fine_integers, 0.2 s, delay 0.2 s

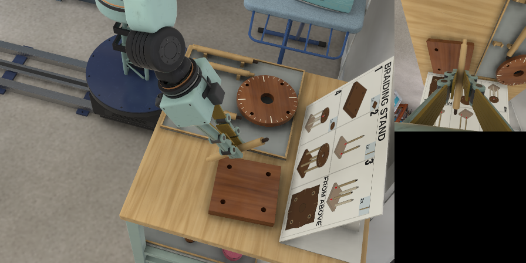R 714 550 139, -5 52 -85, -100 -6 2, 16. Camera 1318 610 1092, -54 -14 -83, -29 96 3
71405,54951,13940,-19734,18722,5837,1644

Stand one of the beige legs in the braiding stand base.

75330,58317,15345,-17588,16508,8479,0
